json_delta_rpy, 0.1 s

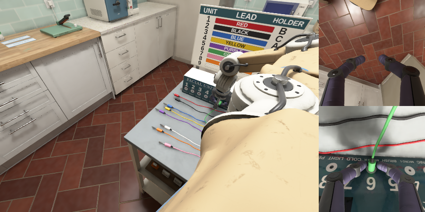R 134 -728 47, 0 -46 -89, 100 0 -1, 19, tips 0 -18 146, 0 17 146. L 325 294 188, 8 5 -100, -51 86 0, 25, tips 0 21 146, 0 -20 147. Base. Head -55 44. Camera 64 -69 587, 41 -59 -70, -82 -57 0

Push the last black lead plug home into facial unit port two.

{"right": {"position": {"x": 1.8, "y": 2.1, "z": 10.3}, "rotation": {"roll": 0.0, "pitch": 0.0, "yaw": 1.3}, "grip": 0.19}}
